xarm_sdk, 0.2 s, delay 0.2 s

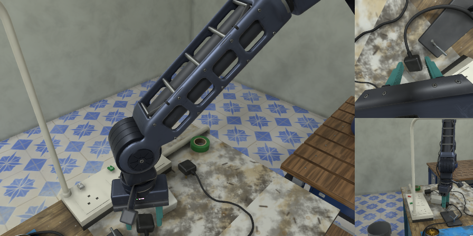R 425 688 858, -1 0 -100, 59 81 0, 56. Camera 101 895 1403, 59 -57 -57, -70 -72 0
arm.set_servo_cartesian([425.2, 687.7, 858.1, -179.7, -0.3, 143.9])
arm.set_gripper_position(433)

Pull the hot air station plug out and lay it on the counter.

arm.set_servo_cartesian([425.0, 687.9, 936.4, -179.8, -0.2, 143.9])
arm.set_gripper_position(605)
